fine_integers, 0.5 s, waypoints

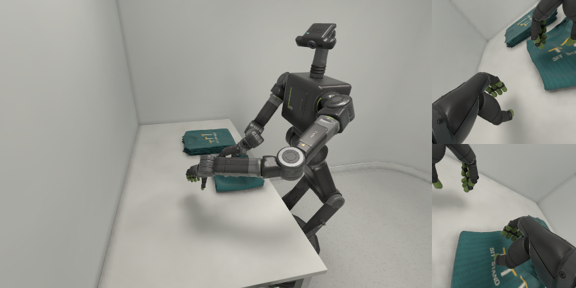R 415 15 112, 10 -7 -99, 82 -56 12, 47, tips 15 15 125, 21 77 126, 4 77 125, -13 78 122, -27 80 110. L 576 131 112, 3 -12 -99, -28 95 -12, 45, tips 15 -17 124, 21 -77 125, 4 -77 125, -13 -78 122, -28 -80 110. Base. Camera 666 966 784, -17 -86 -48, -98 19 0
41535,1515,11155,26809,14201,828,4679,1481,1548,12475,2109,7720,12553,400,7735,12534,-1260,7782,12152,-2713,8040,10953,57573,13131,11174,-4372,30943,-1910,4485,1463,-1688,12426,2108,-7657,12525,394,-7689,12534,-1253,-7790,12167,-2791,-7951,10959,0,0,0

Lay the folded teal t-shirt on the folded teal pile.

41443,1329,11198,26824,14206,829,4670,1485,1484,12473,2113,7784,12549,398,7727,12536,-1262,7765,12150,-2701,8027,10953,57493,12978,11248,-4371,30950,-1890,4507,1486,-1750,12427,2104,-7657,12525,397,-7673,12529,-1250,-7808,12169,-2786,-7970,10957,-3622,6376,-1363
